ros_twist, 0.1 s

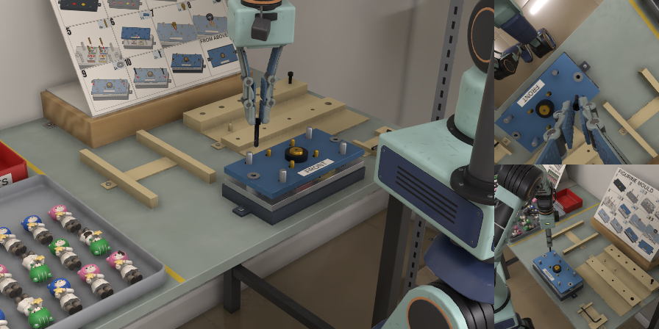R 331 232 970, 1 0 -100, 24 97 0, 10. Base. Camera -579 741 1436, 77 -42 -48, -47 -88 2

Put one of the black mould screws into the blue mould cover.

twist: {linear: {x: -0.083, y: 0.048, z: -0.070}, angular: {x: 0.00, y: 0.01, z: 0.58}}
gripper: {position: 0.000}
cmd_vel: {linear: {x: 0.000, y: 0.000}, angular: {z: 0.00}}
